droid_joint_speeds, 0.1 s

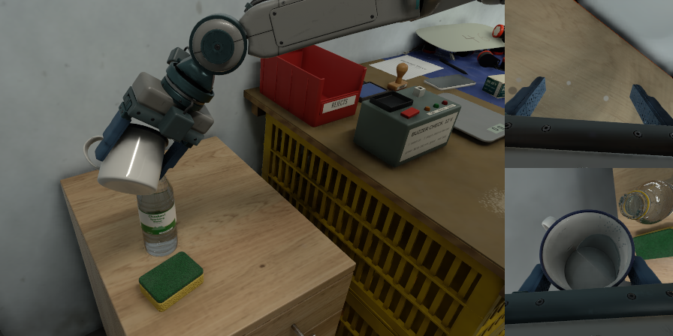R joints 6 50 52 65 -36 -118, 532 -776 246, 58 -19 -79, -79 9 -61, 81. L joints 31 0 91 0 -95 -151, 711 238 438, 45 0 -89, 44 -87 22, 110. Torso joints 892. Camera 658 -304 569, -47 -67 -58, -83 55 5

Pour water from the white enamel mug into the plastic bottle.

[0.00, 0.00, 0.00, 0.00, 0.00, 0.00, 0.35, 0.00, 0.00, 0.00, 0.00, 0.00, 0.00, 0.00, 0.000]
